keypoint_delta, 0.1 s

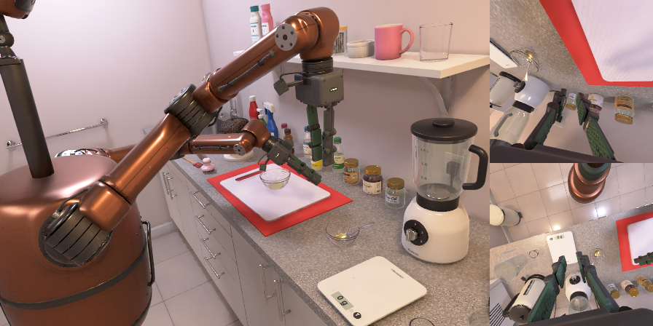R 132 322 758, 0 100 0, -45 0 89, 26. L 167 575 1152, 72 64 -26, 23 14 96, 26. Camera 702, -5 39 92, 99 14 0

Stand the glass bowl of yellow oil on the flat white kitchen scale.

R500501500 L470501567502498498504494498
